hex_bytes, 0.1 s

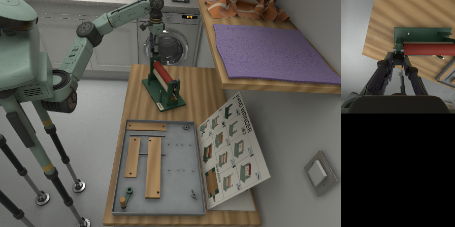R -43 655 1162, 0 100 0, 43 0 -90, 24. Base. Camera 890, 5 71 70, 100 -7 0

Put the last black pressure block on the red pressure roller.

8017FF809800800800FFF800800800
